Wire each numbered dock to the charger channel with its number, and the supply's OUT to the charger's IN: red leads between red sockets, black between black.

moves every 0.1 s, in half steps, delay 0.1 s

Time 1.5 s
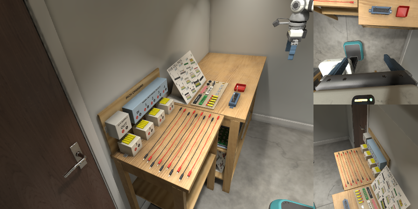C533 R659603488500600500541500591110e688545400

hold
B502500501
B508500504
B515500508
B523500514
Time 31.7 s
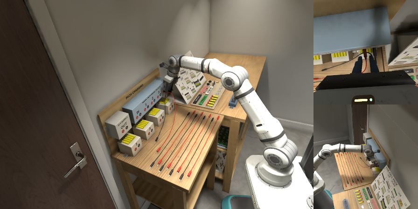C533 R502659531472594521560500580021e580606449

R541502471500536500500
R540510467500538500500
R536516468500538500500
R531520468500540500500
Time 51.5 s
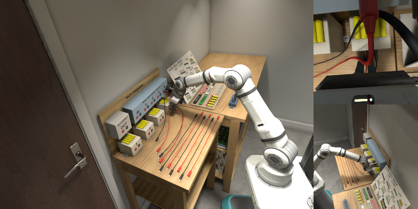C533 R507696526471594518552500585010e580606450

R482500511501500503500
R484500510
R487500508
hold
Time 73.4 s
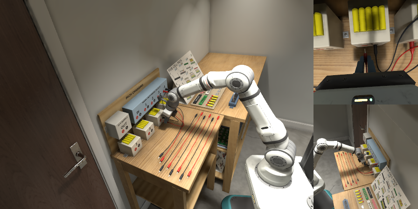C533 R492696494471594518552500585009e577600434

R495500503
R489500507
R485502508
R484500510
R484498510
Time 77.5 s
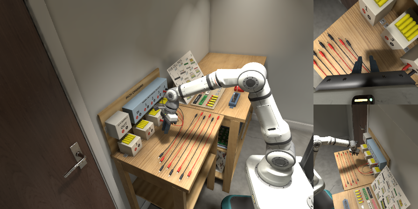C533 R488684452470594485455500589021e582594421

R484520434499462502500
R483528442498460499500
R484536453498462499500
R488540465500468500500
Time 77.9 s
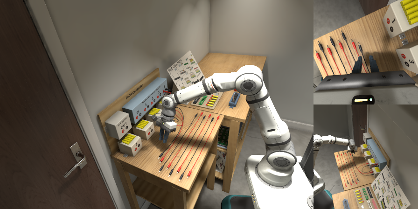C533 R485689439475594476431500573021e577596420

R493538477500478500500
R494528487500486500500
R497516495500492500500
R501506498
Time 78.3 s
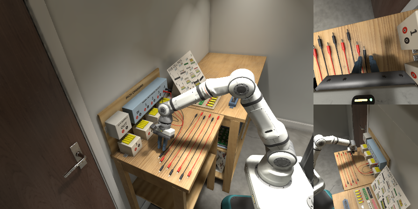C533 R483696434479594473421500561021e573599421

R500502500
hold
hold
hold
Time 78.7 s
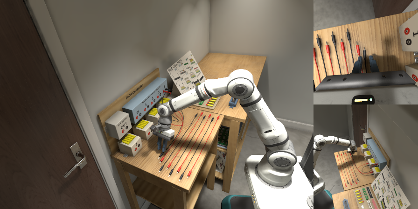C533 R483697434479594473421500561021e572599421

R499508497
R497518495500502500500
R494528494
R494530494500502500500
R496524494
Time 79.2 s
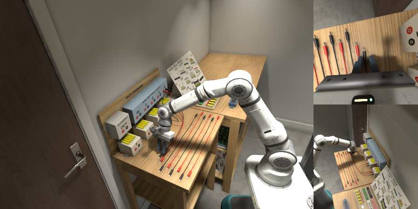C533 R482701433479594473421500562021e570600421

R497514495
R499506497
hold
hold
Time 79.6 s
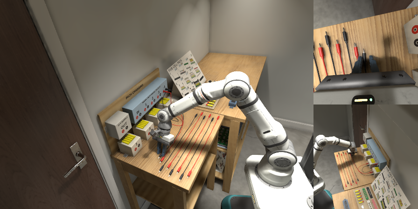C533 R481704432479594473422500562021e569601421

R500500500500500500479
hold
hold
hold
hold
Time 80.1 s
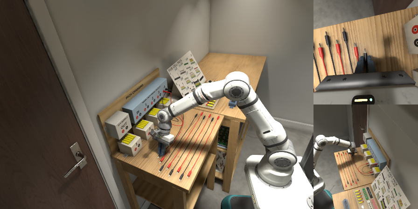C533 R481704432479594473422500562010e569601421

hold
hold
hold
R502494501
R503486503500502500500
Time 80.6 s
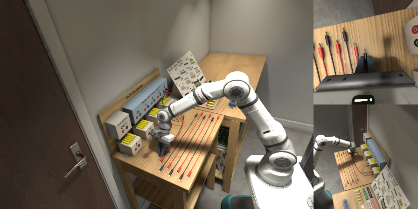C533 R481704432479594473422500562009e569601421

R507468511500508500500
R510452516500514500500
R513436523500522500500
R515430532500530500500
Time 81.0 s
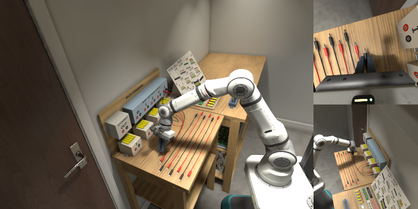C533 R483695435476594475428500569009e575597420

R515434545500534500500
R514444553500536500500
R512458561500538500500
R512464567500538500500
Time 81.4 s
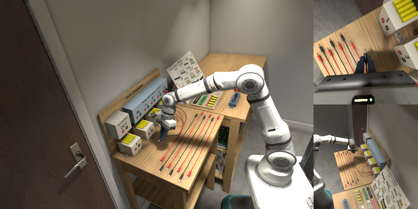C533 R486683446471594482448500586009e582594420

R511468571500536500500
R511468571500536500500
R511468571500538500500
R512468571500538500500
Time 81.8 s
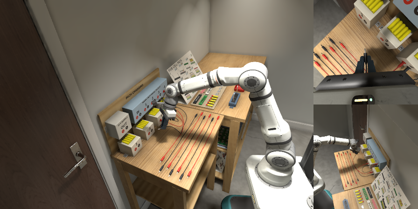C533 R489676461467594490473501596009e585593423

R511468571500538500500
R512470571503538499500
R512468571503538499500
R512468571500536500500
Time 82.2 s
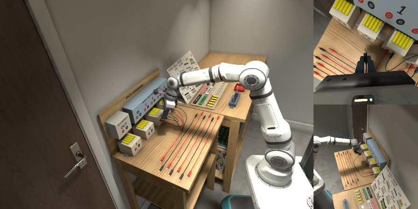C533 R491670474466594499497500600009e586593425

R512468571500536500500
R511470569500538500500
R509470568502538501500
R505476567500536500500
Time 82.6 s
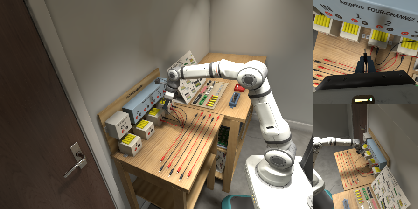C533 R494663490467594509527500596009e586594429

R492488565500534500500
R477502558500532500500
R467512542500526500500
R465516531502518501500
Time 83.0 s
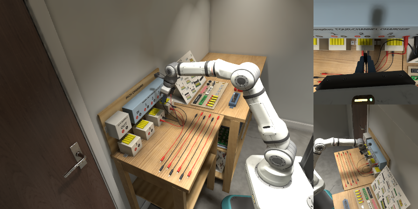C533 R491662501470594515547501588009e582598434

R473512518502510501500
R484508510
R494504504
hold
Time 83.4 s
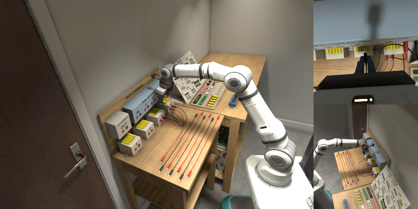C533 R486664505471594518552500585009e576602437

hold
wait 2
R495498503
R489498507
R485500508
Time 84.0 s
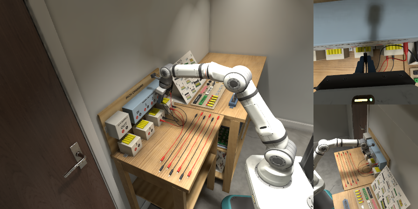C533 R485664506471594518552500585009e575603438

R485502508
R484500510
R482500511
R482500511
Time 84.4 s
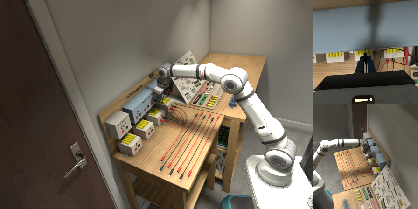C533 R482664507471594517552500585009e572606440

R481500513
R481500513
R482500511
hold
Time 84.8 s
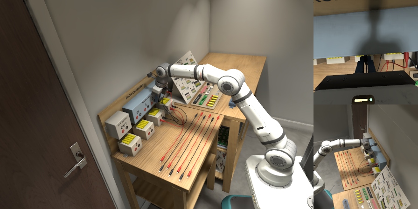C533 R481664508472595516552500585009e570608442

R487502508
R494502504
R503502499
hold
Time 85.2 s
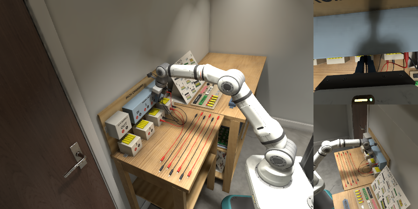C533 R481664508471594517552500585009e571607441

R505502497
hold
hold
R500498500500500500500
hold
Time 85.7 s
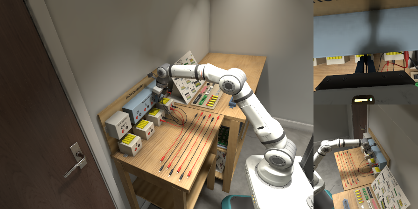C533 R481664508470594518552500585009e572606440

hold
hold
R502498501500500500512
hold
hold
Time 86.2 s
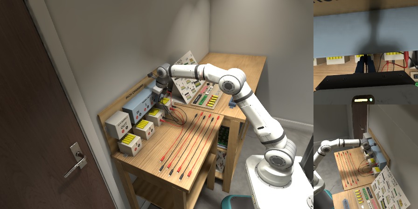C533 R481664508470594518552500585014e572606441

R501500498
hold
R503496499
R505490497
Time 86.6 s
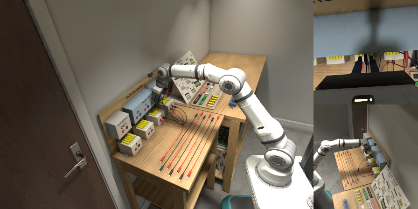C533 R481664508470594518552500585021e572606440

R516484489501496498500
R528480478501488498500
R535482463500480500500
R537490451500472500500
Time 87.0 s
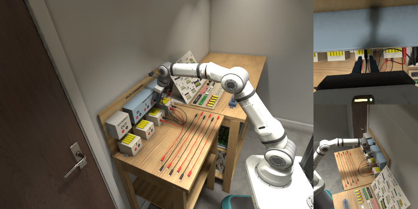C533 R485661505470594517547500588021e577601437

R525504437498466499500
R513516428498464499500
R501524427500462500500
R497526425500460500500
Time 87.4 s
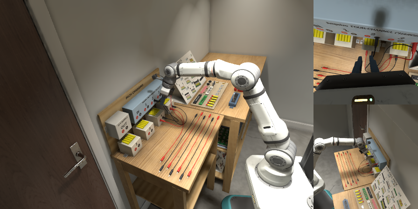C533 R489662492467594508525500597021e583596430

R498526423500460500500
R497528425500462500500
R497528425500462500500
R495530425498462499500
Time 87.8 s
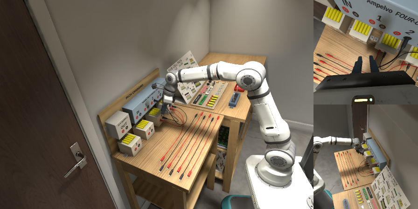C533 R489668476465594499497499600021e585594426

R495530425498460499500
R497530425500460500500
R497530425500462500500
R499532426500462500500
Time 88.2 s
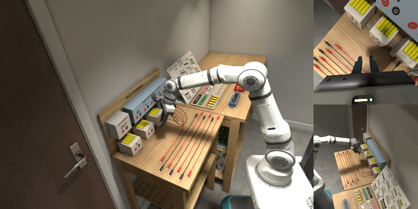C533 R488675460467594490468500595021e585593422

R496532427498462499500
R498530428498460499500
R497530425500460500500
R499532426500462500500
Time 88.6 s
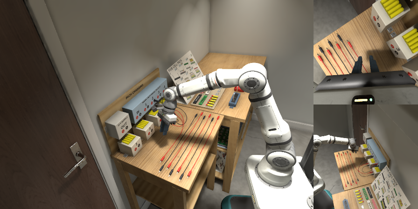C533 R487681445472594480443500582021e583594419

R497536432500462500500
R496542442500462500500
R494546454500466500500
R495548465498472499500
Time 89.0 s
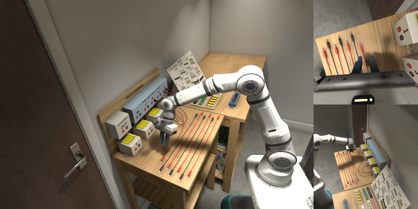C533 R486688432477594475425500566021e579595418

R495538477498480499500
R496526488500488500500
R499512496
R500504500500498500500
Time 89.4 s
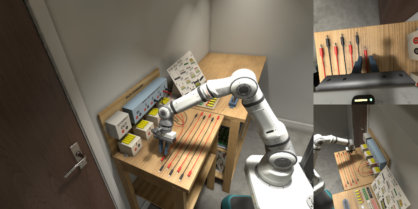C533 R485696427482594471415500553021e574598418

hold
hold
hold
R499508497
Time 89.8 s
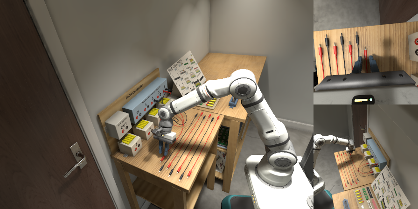C533 R485697427482594471415500553021e573598418

R496518492
R495528490500502500500
R495530490
R496524492
